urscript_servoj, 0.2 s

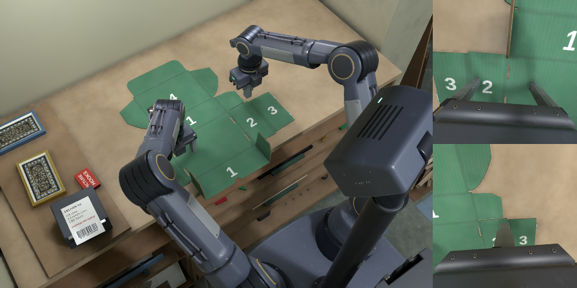R joints -5 45 3 70 -24 69 17, 578 -181 51, -1 0 -100, 0 -100 0, 0. L joints 0 44 20 87 -38 62 37, 521 119 15, 1 0 -100, 1 -100 0, 110. Torso joints 426. Base. Camera -183 433 1239, 46 -30 -83, -55 -83 -1
servoj([-0.0814, 0.7901, 0.0601, 1.2263, -0.4184, 1.2088, 0.2906]) # right
rq_move(255) # right
servoj([-0.0009, 0.7741, 0.3422, 1.5171, -0.6671, 1.0777, 0.6475]) # left
rq_move(0) # left
set_torso([0.426])
set_base([0.000, 0.000, 0.0000])

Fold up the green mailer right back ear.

servoj([-0.0564, 0.9004, 0.0542, 1.0667, -0.4179, 1.2398, 0.2400]) # right
servoj([0.0017, 0.7918, 0.3342, 1.5281, -0.6723, 1.0584, 0.6567]) # left
set_torso([0.425])
set_base([0.000, 0.000, -0.0001])
